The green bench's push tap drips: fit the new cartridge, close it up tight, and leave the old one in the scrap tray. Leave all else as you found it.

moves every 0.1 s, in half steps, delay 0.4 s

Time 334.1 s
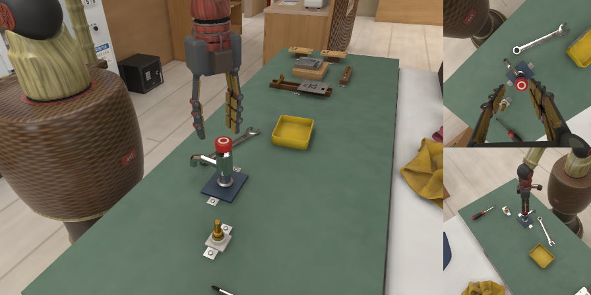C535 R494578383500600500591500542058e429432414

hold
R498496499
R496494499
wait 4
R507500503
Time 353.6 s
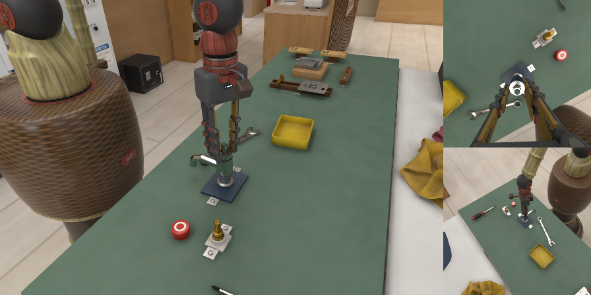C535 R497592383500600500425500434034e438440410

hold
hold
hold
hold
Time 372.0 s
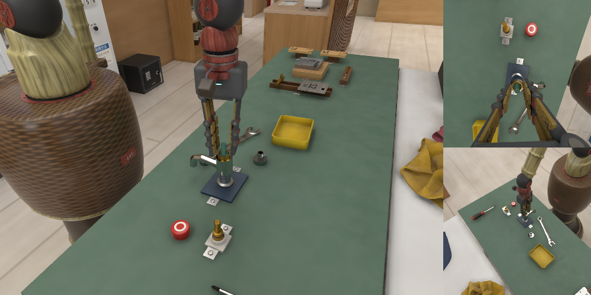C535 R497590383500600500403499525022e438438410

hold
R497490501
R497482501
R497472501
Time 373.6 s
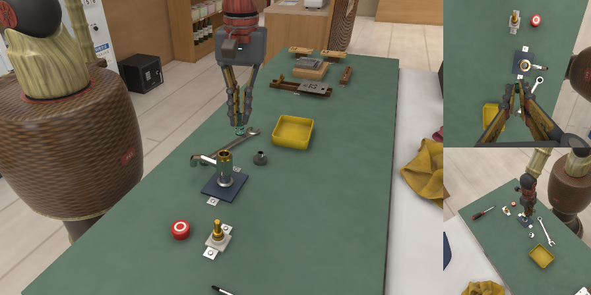C535 R511579397499600500403499525009e441436419

R580498584
R579504582
R574516577
R556544559
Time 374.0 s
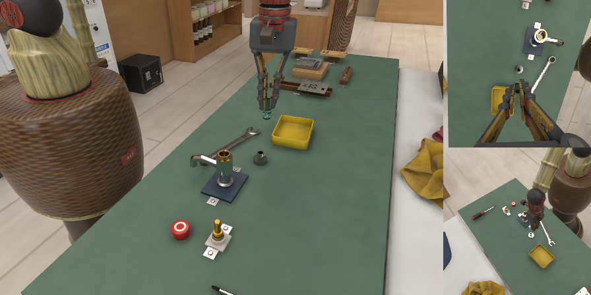C535 R528578415499600499403499525009e451441426

R534570538
R514576514
R501558503
R495536496
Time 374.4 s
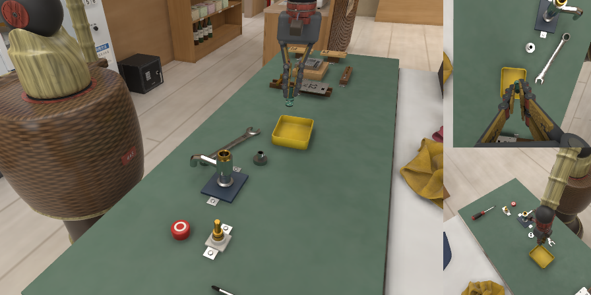C535 R545581431499600500403499525009e462449433

R495516496
R496504499
hold
R498498499
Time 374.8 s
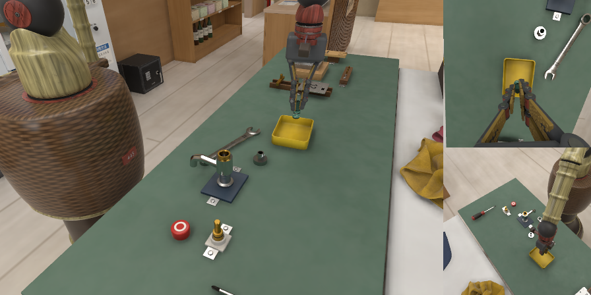C535 R548595435499600500403499525009e469456434

hold
R496500499
R496512499
R496528499
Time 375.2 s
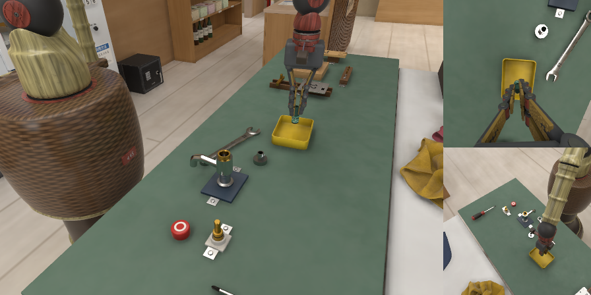C535 R548597435499600500403499525009e469457434

R498540499
R498542499501500498523
R498530499
R496514499
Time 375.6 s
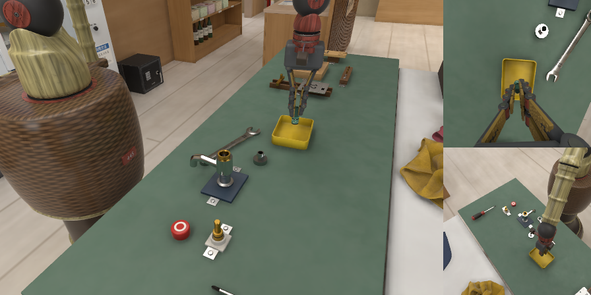C535 R548599435499600500403499525009e471459434

hold
hold
hold
hold
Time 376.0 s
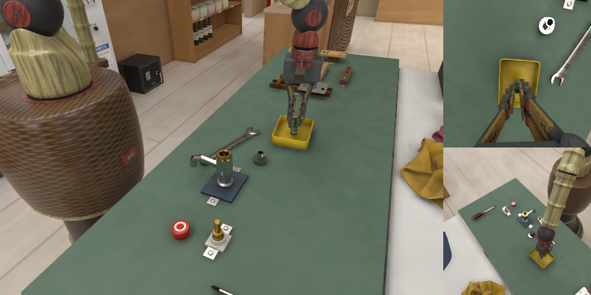C535 R548607435499600500403499525009e473462434

hold
hold
R498496499
hold
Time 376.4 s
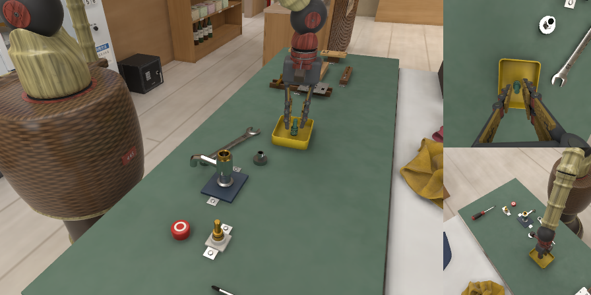C535 R548607435500600500403500525032e473463434

hold
R496486499
R496472499
R498456499
R496446499
R494430493
R490420483
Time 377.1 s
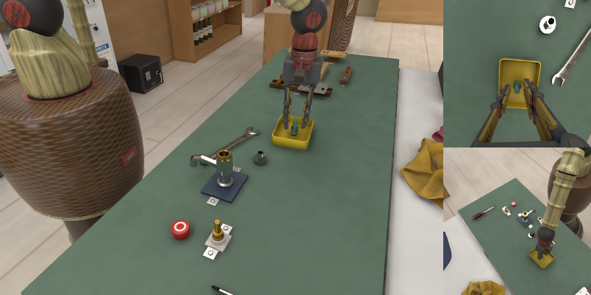C535 R548606435500600500403500525032e472461434

R471432454
R453458423
R442480403
R441492401
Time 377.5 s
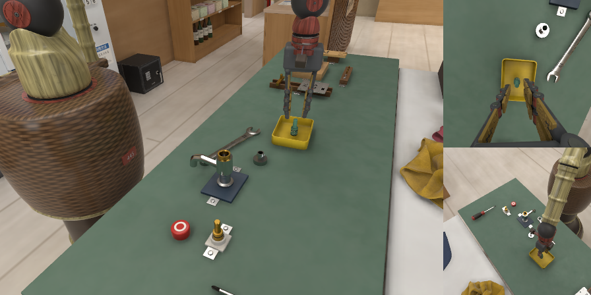C535 R547594434500600500403500525032e466454433

R442496403
R443496406
R439498404
R440498403
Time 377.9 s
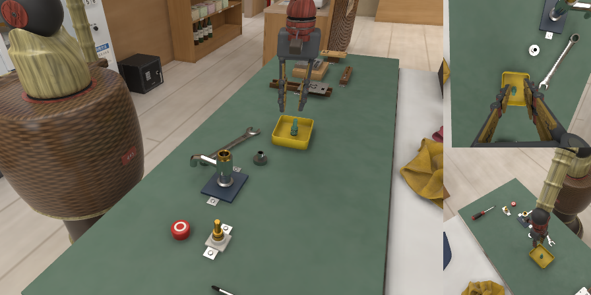C535 R538587418500600501403500525032e458447425

R443496401
R442496403
R442498403497500501500
R440498403
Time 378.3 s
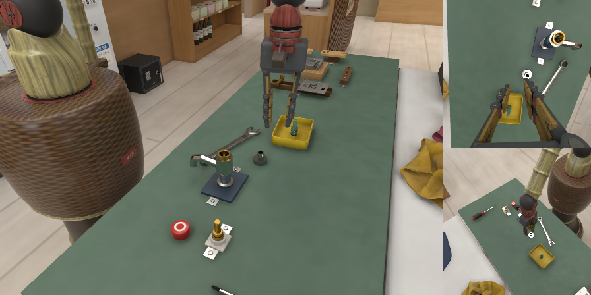C535 R526587399500600501403500525032e451444416

R440498403
R442498403
R442498403
R442498403
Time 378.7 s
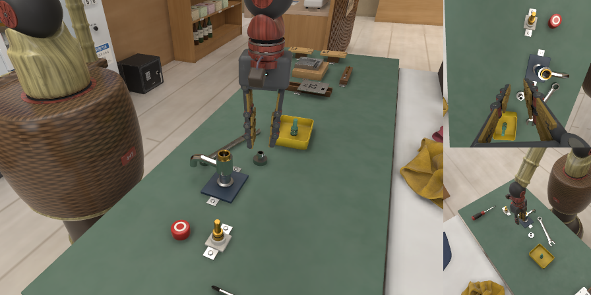C535 R516587381500600501403500525032e447442409

R443506406
R448516414
R464532440
R481540467
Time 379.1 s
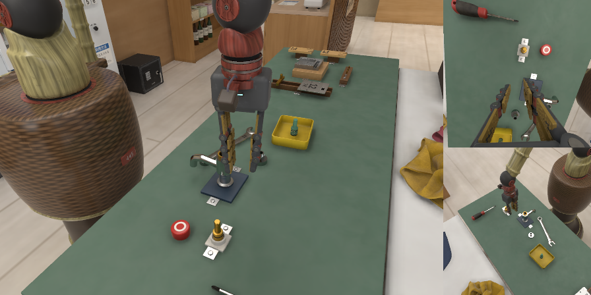C535 R502587359500600501403500525032e440442398

R494536489
R498526499
R499512502
R499506502
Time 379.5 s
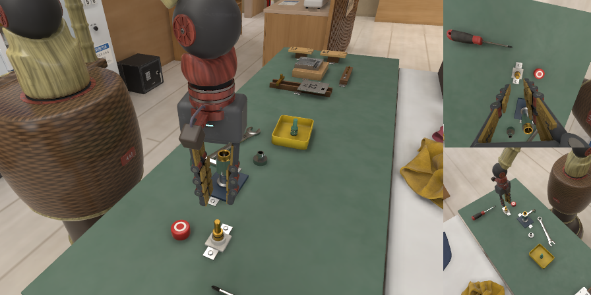C535 R493592344500600501403500525032e439446390

R499500502
hold
hold
hold
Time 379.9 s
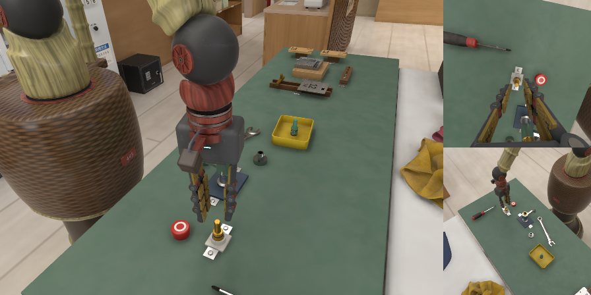C535 R493597343500600500403500525032e441448388

hold
R499496504
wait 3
R499512502
R499526502
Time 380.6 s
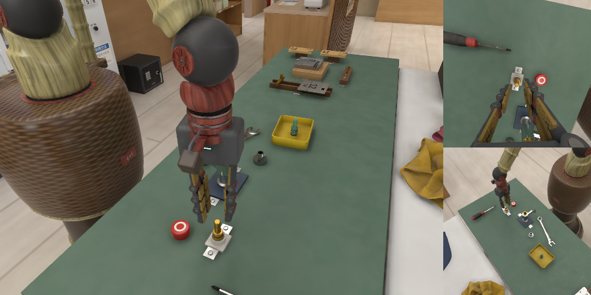C535 R493597343500600500403500525032e441448388

R497538501
R500536500500500500468
R497524501
R497512503
hold
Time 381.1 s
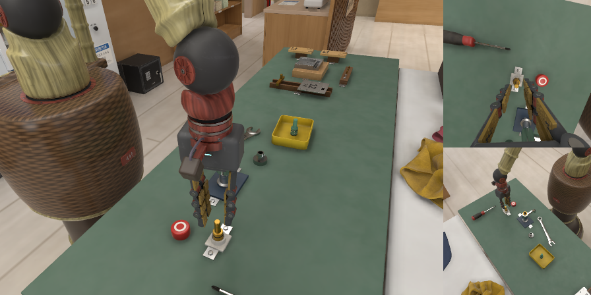C535 R493603343500600500403500525032e443451386

hold
hold
hold
hold
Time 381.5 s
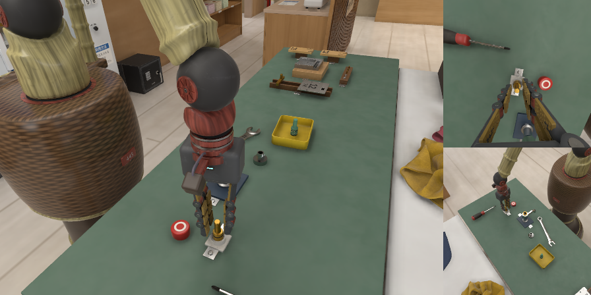C535 R493607343500600500403499525023e445453385

hold
R499488502
R499478502
R497464501
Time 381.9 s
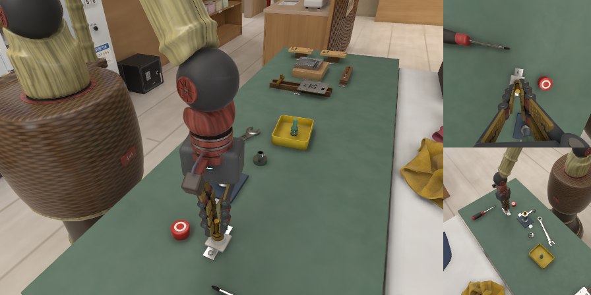C535 R493607343500600500403500525009e445453385

R497456501
R499438502
R500422504
R501404513
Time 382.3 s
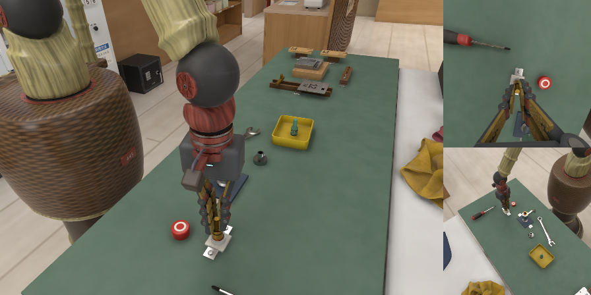C535 R493603343500600500403500525009e443451386

R500402532
R504424564
R507456595
R510484614
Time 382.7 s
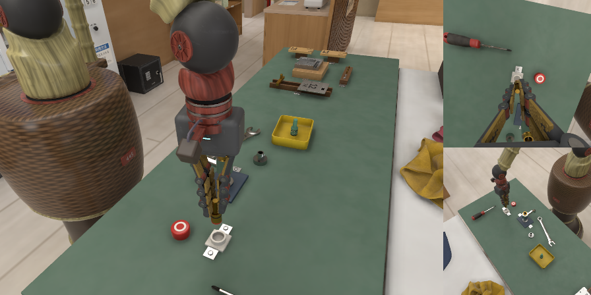C535 R493589344500600500403500525009e437443392

R510494619
R508502613
R507504600
R503510572
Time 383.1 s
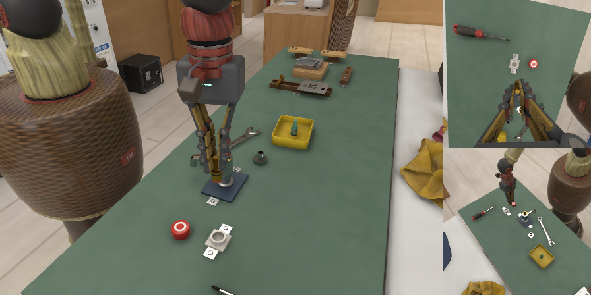C535 R495578361500600499403500525009e432435404

R502516544
R499516519
R499510504
R498502499
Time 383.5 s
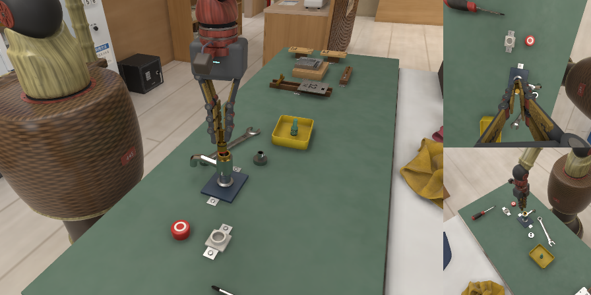C535 R497579379499600499403500525009e431434411

hold
hold
hold
hold
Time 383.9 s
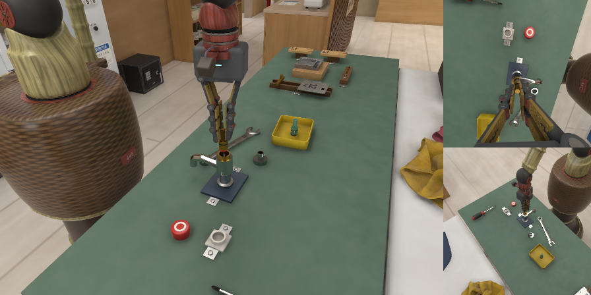C535 R497582383499600500403499525009e433434413

hold
R499498497
R497498497
hold
R496496499
hold
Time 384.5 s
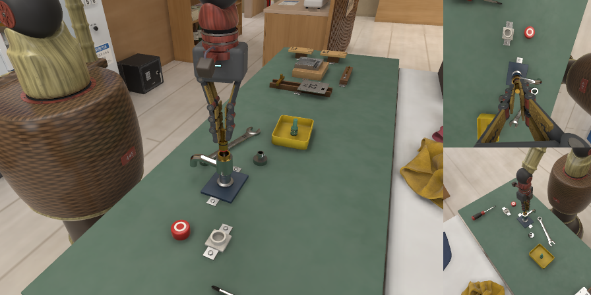C535 R497582383500600500403499525009e433435413

hold
R498502499500492500500
R498508499500486500500
R498512499500482500500
R498512499500480500500
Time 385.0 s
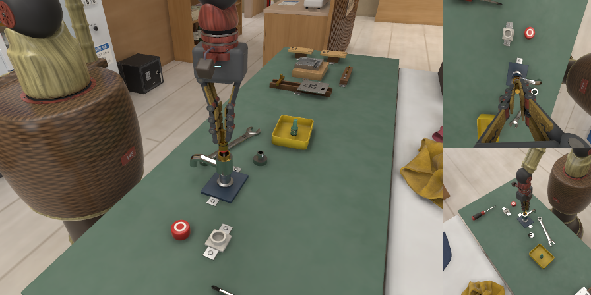C535 R497582383500600500403500525009e433435413

R496516500500480500500
R496520500501482498500
R496524499498488499500
R496520499
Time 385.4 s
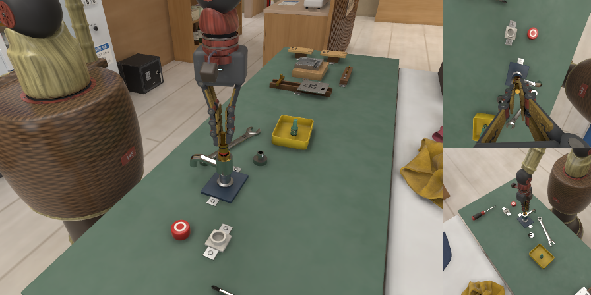C535 R497584383499600500402499517009e434435412

R496514499
R496508499500500500523
hold
hold
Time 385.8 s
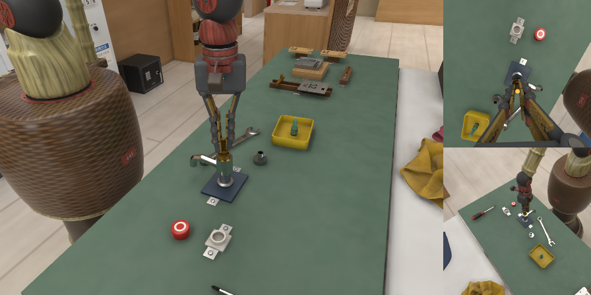C535 R497589383500600500400500505009e437438411

hold
hold
hold
hold
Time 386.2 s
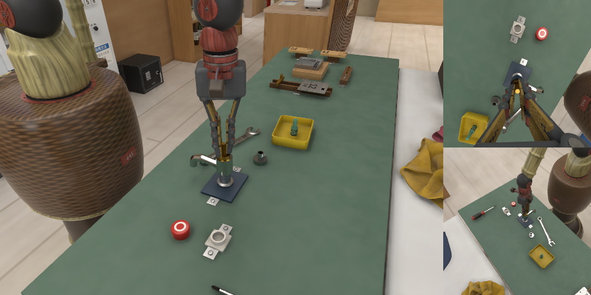C535 R497591383500600500400500504009e438438410

hold
hold
hold
R498484499500500500522
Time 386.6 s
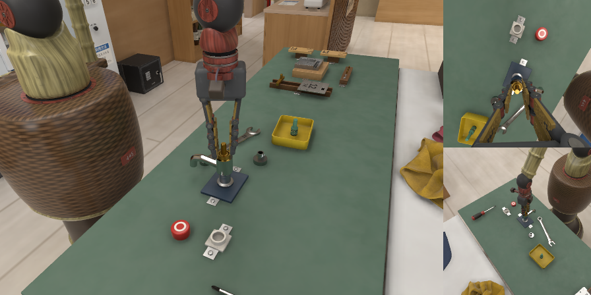C535 R497591383500600500400500505032e438439410

R498472499
R498458499
R500454504
R520456521
R542466541
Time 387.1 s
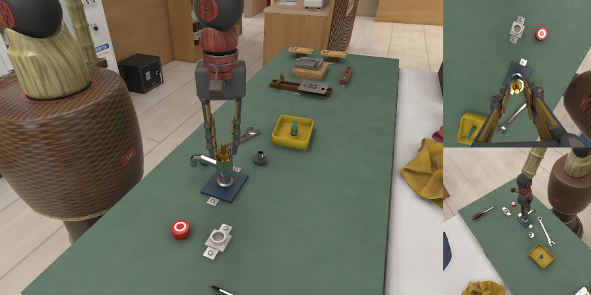C535 R497589383500600500400500505032e437437411

R564482560
R574498573
R573520575
R566540566
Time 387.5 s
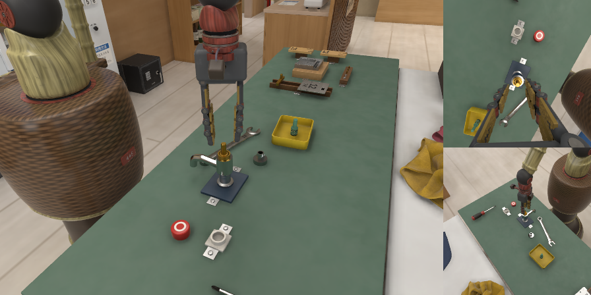C535 R498582384500600500400500505044e434435413

R544568546
R524584525
R508582507
R500566500
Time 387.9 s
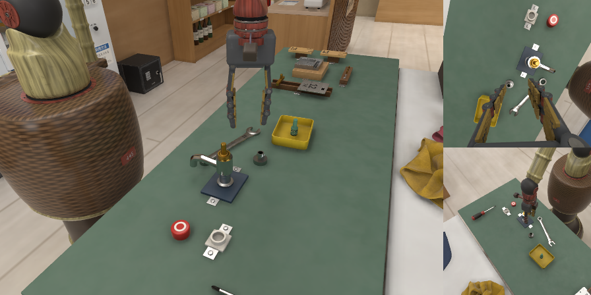C535 R515583400499600499400499505054e445439419

R496542499
R494526500
R496512499
R498506499
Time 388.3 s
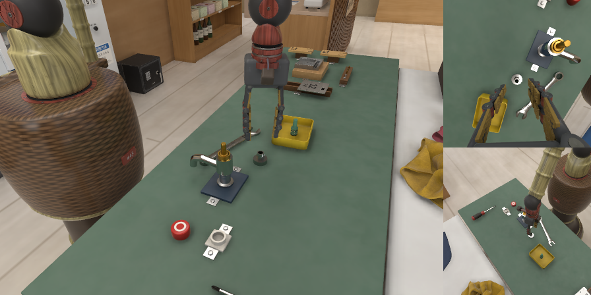C535 R520599405499600500400499505054e456449419

R499500497
hold
hold
hold
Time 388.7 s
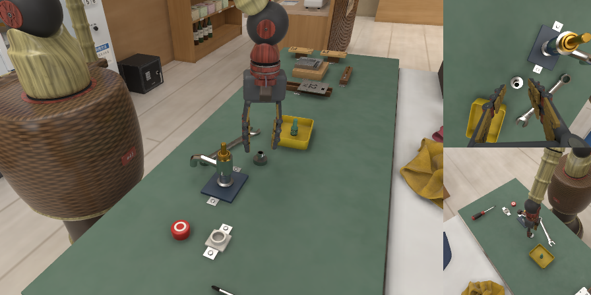C535 R520605405499600500400499505054e458451418

R498512499
R498528499
R496540499
R499538497501500498468
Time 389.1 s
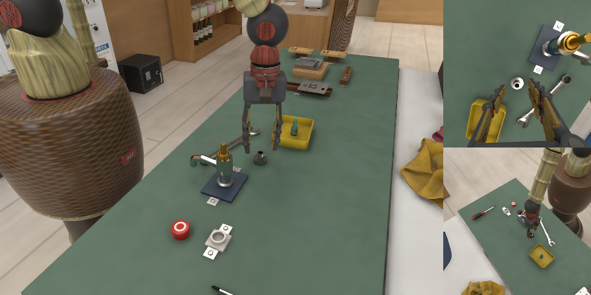C535 R520605405500600500400500505054e458451418

R496526499
R496512499
hold
hold
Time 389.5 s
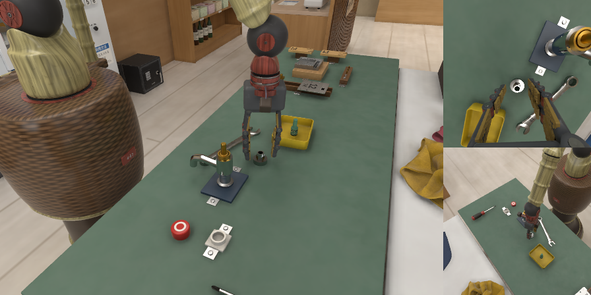C535 R520612405500600500400500505054e462456417

hold
hold
hold
hold
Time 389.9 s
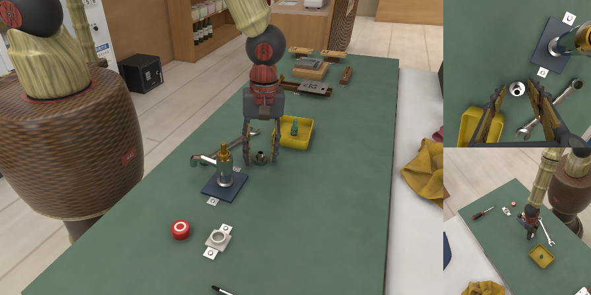C535 R520614405500600500400500505046e463457417

hold
hold
R498486499
R498472499
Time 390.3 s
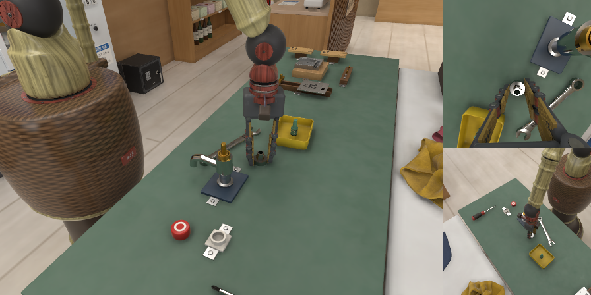C535 R520614405500600500400500505035e463457417

R498452499500498500500
R496438500
R498416499500496500500
R494402498499494502500
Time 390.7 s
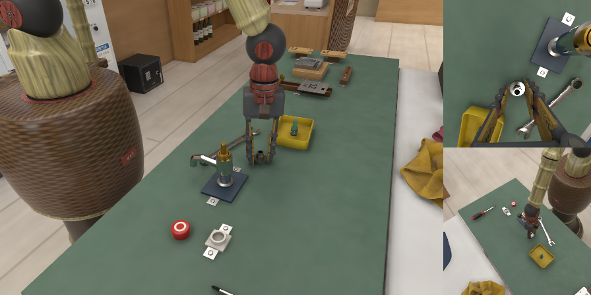C535 R520612405500600500400500505035e462455417

R489392489
R475396477502496501500
R453416455502494501500
R433442436
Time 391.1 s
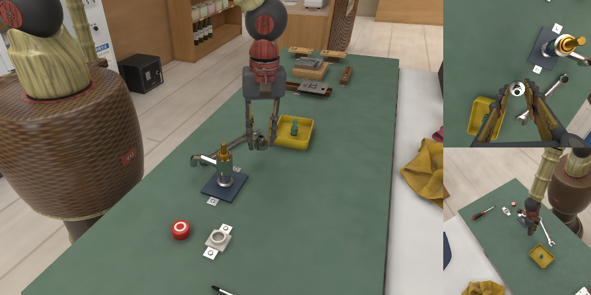C535 R520597405500600500400500502035e453446419

R420470425499496502500
R420490425499494502500
R431508436499494502500
R449520451499496502500
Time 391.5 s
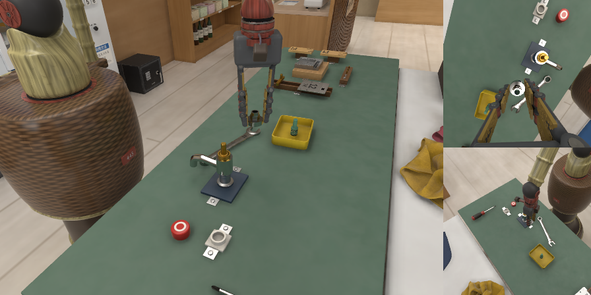C535 R512580397500600501400500499035e439436418

R472526474497496501500
R489526491497494501500
R498518499
R497508501
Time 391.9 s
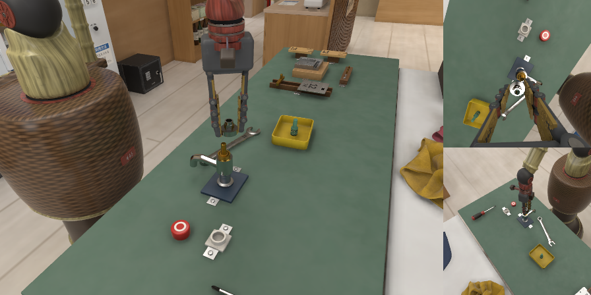C535 R498580384500600501400500495035e432434413

hold
R496498500
hold
R498498499
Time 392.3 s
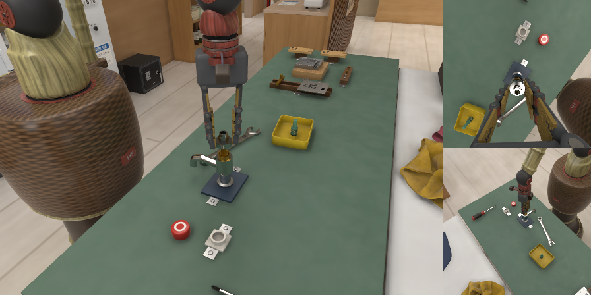C535 R497585383499600500400499492035e434436412

R498498499500498500500
R498502499500486500500
R499504497500470500500
R499504497500462500500
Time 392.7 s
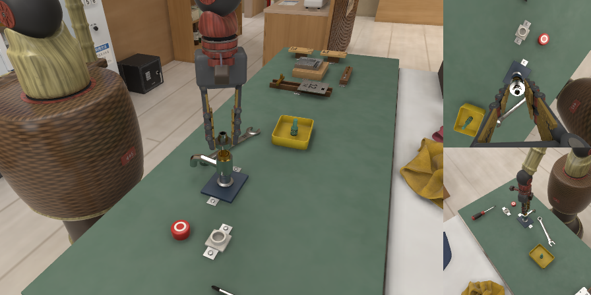C535 R497585383500600500400500493035e434436412

R498504499501462498500
R497504501501462498500
R496502500500464500500
R498498499500476500500
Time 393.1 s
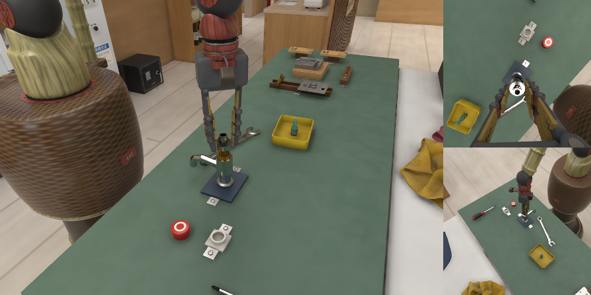C535 R497586383499600500402499479035e435436412

hold
hold
hold
R496506499500484500500
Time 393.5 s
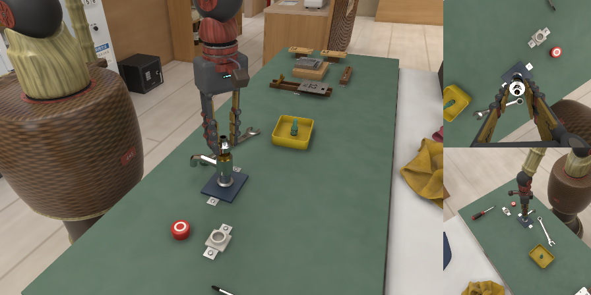C535 R497587383500600500412500453035e436437411

R496516499500470500500
R498520499500462500500
R500516500500462500500
R497510501500460500500
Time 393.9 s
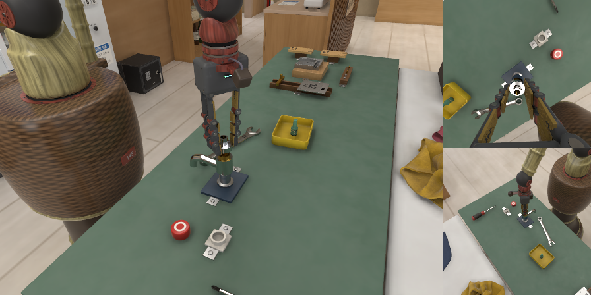C535 R497588383500600500414500449035e436437411

R498506499500470500500
R496502499500522500500
R499502497501576498500
R499502497501608498500
